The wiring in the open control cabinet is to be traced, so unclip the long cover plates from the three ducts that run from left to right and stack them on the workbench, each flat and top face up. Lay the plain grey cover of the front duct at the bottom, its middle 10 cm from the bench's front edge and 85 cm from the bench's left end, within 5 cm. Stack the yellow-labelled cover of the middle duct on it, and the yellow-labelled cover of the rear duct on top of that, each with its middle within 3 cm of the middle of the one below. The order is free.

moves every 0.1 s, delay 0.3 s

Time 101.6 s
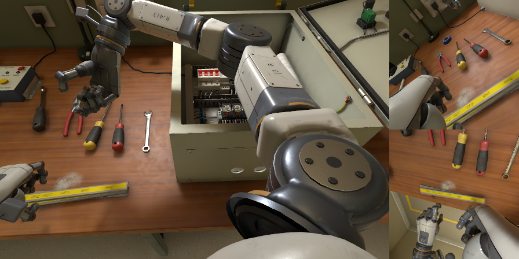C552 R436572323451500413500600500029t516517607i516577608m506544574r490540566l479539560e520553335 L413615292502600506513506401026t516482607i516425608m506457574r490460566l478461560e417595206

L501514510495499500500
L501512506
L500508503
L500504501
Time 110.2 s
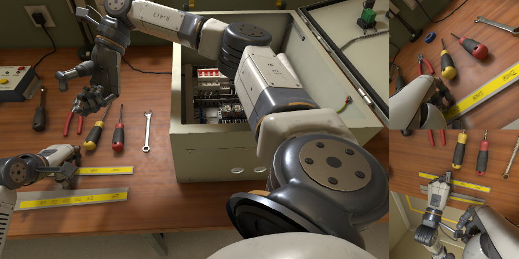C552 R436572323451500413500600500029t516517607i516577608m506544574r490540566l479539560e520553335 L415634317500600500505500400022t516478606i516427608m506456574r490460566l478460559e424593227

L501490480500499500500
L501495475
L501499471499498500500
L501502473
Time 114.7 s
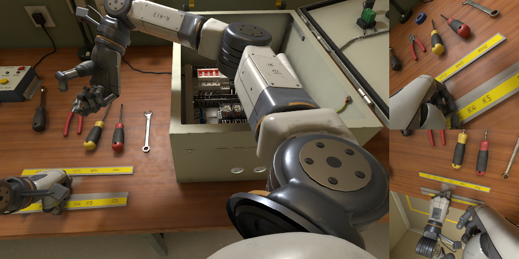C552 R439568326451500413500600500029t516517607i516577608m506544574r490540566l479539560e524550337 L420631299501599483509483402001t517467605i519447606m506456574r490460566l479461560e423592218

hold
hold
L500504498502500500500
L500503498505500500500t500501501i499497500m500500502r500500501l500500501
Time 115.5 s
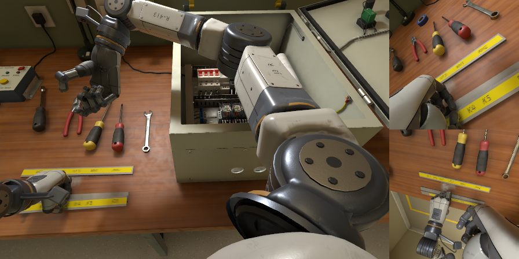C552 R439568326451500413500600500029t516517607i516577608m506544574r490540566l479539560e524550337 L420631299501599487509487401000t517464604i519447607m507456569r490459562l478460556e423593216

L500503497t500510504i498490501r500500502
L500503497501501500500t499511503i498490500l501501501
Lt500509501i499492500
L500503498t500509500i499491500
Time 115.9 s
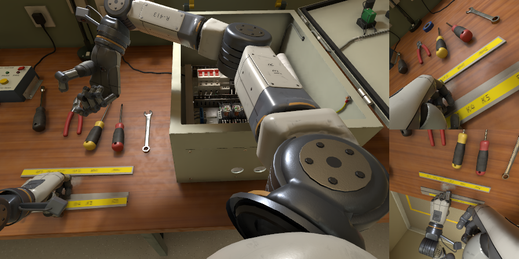C552 R439568326451500413500600500029t516517607i516577608m506544574r490540566l479539560e524550337 L420631299501600496509496400009t517470605i518436607m507456573r490459565l478460559e424595211

L500503498i500499500
Lt499505499i500500501
L500500499t499499499i500502500
Lt499500500i500498500
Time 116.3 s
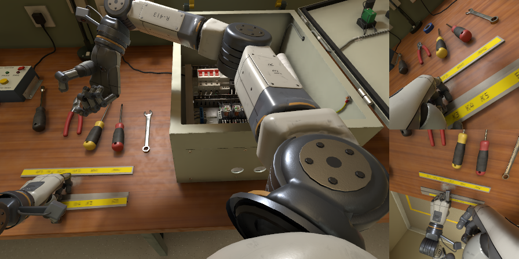C552 R436572323451500413500600500029t516517607i516577608m506544574r490540566l479539560e520553335 L416635295501600497508497400025t517481607i516425607m507456574r490459566l479461560e421599207

L500499499
L500500499
L500500499
hold
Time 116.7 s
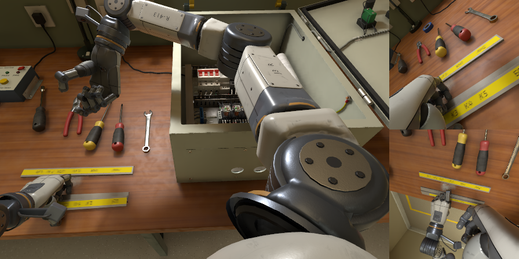C552 R436572323451500413500600500029t516517607i516577608m506544574r490540566l479539560e520553335 L416635295501600497508497400027t516483607i516425608m507456574r490459566l479461560e421599206

hold
hold
L500498500499500500500
L500495500
L500491500497500500500
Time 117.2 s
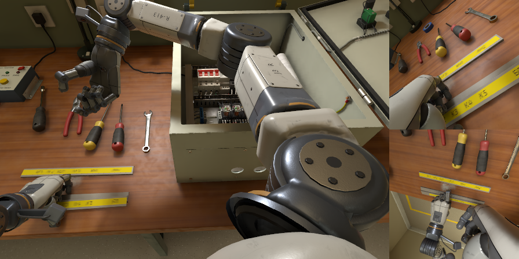C552 R436572323451500413500600500029t516517607i516577608m506544574r490540566l479539560e520553335 L416635294501600497508497400029t516484607i516423608m507456574r490459566l479461560e421599206

L500488500495500500500
L500488500493500500500
L500488499491500499500
L500489499488501499500
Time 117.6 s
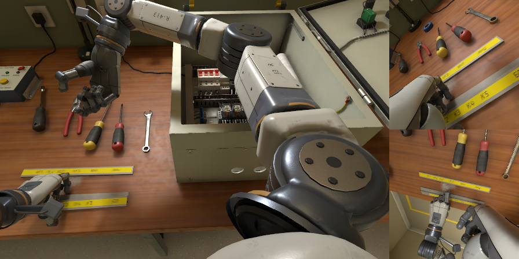C552 R436572323451500413500600500029t516517607i516577608m506544574r490540566l479539560e520553335 L416633294501600494509494401029t516484607i516423608m507456574r490459566l479461560e420598207

L500490498487501499500
L500491498487501499500
L500492498488501499500
L500493499491501500500
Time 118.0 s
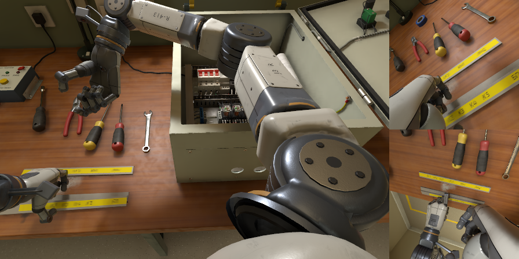C552 R436572323451500413500600500029t516517607i516577608m506544574r490540566l479539560e520553335 L416627293502598478508478403029t516484607i516423608m507456574r490459566l479461560e418594214

L500496499495500500500
hold
L500500500499500500500
L500500500
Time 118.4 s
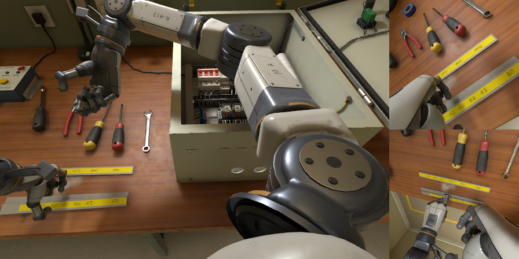C552 R436572323451500413500600500029t516517607i516577608m506544574r490540566l479539560e520553335 L416624292502593464506464407029t516484607i516423608m507456574r490459566l479461560e417589222

hold
Lt500499500i500499500
Lt513493503i499492504m499500506r500501501
Lt538475501i501470507m498490532r500502515l500501504
Lt550455490i505449498m497447551r496477547l496493529
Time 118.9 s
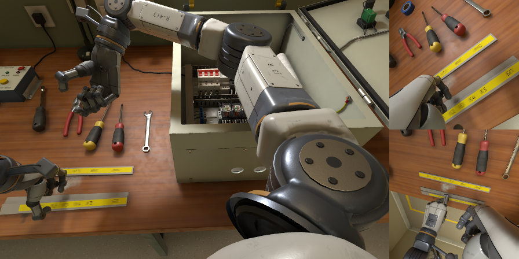C552 R436572323451500413500600500029t516517607i516577608m506544574r490540566l479539560e520553335 L416624292502593462506462408029t516484607i516423608m507456574r490459566l479461560e417589223

Lt539440475i507448486m498403528r492425548l487459544
Lt508439467i508472488m500404492r492396511l479423522
Lt488456475i506488491l483429497
Lt486477486i504495495m501489492r501476487l496458483
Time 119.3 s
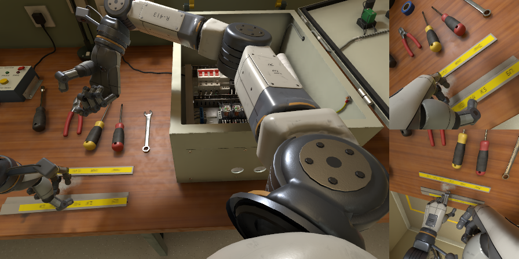C552 R436572323451500413500600500029t516517607i516577608m506544574r490540566l479539560e520553335 L416624292502593462506462408034t563452605i519380612m504426622r488452603l480458580e417589223

Lt492495499i498507508m500508506r501499499l500488491
Lt495514510i492538525m499545521r501521512l502504503
Lt488529514i491571528m500587501r504569510l507541516
Lt477541507i495574515m502589463r507592476l515574497
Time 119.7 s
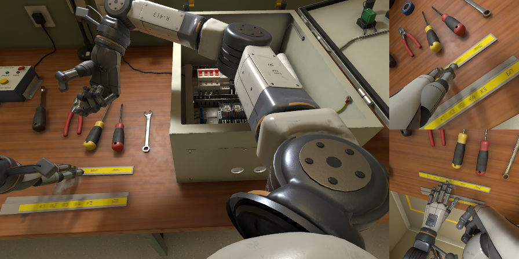C552 R436572323451500413500600500029t516517607i516577608m506544574r490540566l479539560e520553335 L416624292502593462506462408028t560398575i526359599m504352607r483362604l459380589e417589223

Lt469542495i500554500m503554453r506569451l516568467
Lt477530493i501526496r503526455l504538460
Lt487515496m500503492
Lt494503498i500502499m500501494r500500494l503500493
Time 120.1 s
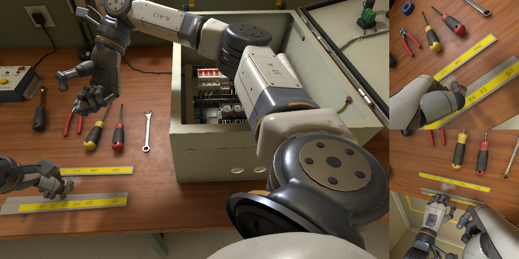C552 R436572323451500413500600500029t516517607i516577608m506544574r490540566l479539560e520553335 L416624291502593462506462408000t545425588i516424629m504441609r487434613l473424603e417589223

Lt498502499l502499496
L500500500502500500500t498502499l501499497
L500501501505500500500i500499500
L500502501509500500500i500498501l500500499
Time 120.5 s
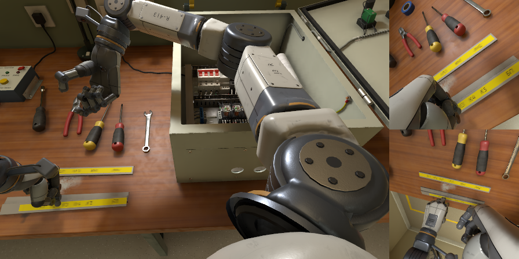C552 R436572323451500413500600500029t516517607i516577608m506544574r490540566l479539560e520553335 L416624292502593462506462408000t523455581i517451625m506457576r490460567l477462563e417589223

L500502502513500500500t499499500i500498501
L500502502515500501500
L500503502515501501500
L500503502516501501500
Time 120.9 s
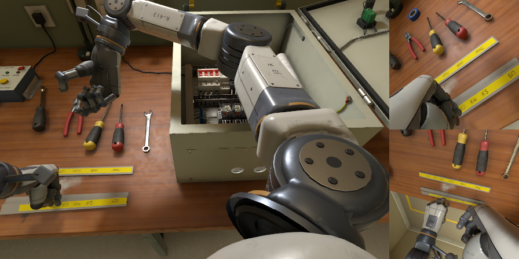C552 R436572323451500413500600500029t516517607i516577608m506544574r490540566l479539560e520553335 L416624292502596472506472404000t521456581i518453624m506457574r490460567l478461560e417590220

L500503502516500501500
L500504502516500501500
L500504502516500501500
L500504502516500500500
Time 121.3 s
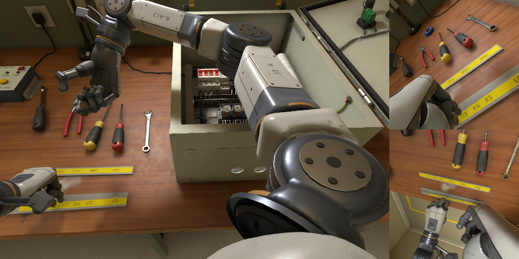C552 R436572323451500413500600500029t516517607i516577608m506544574r490540566l479539560e520553335 L416625294501600492506492400000t521456581i518452625m506457574r490460567l478461560e418595210

L500503502516501500500
L501504502515501501500
L500505502514500501500
L500505502511500500500
